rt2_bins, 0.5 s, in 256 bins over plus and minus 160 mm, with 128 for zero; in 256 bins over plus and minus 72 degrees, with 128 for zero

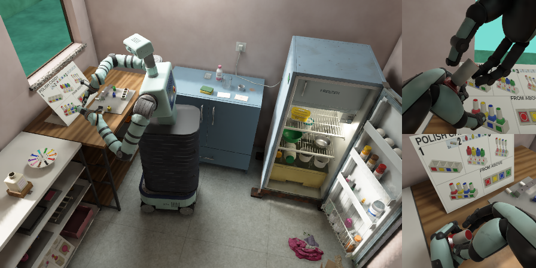R 509 45 988, 35 58 -74, 42 -80 -43, 31, tips 13 17 104, 20 61 105, 5 61 105. L 545 28 933, 39 -81 -45, -85 -13 -50, 3, tips 12 -15 104, 17 -31 59, 5 -30 58. Base. Camera -283 1532 2125, 2 -74 -67, -100 -6 3

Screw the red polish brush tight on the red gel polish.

0 128 128 128 132 127 128 193 128 134 128 128 122 128 128 122 128 128 128 128 128 128 128 240 128 128 128 128 128 128 128 128 128 128 128 128
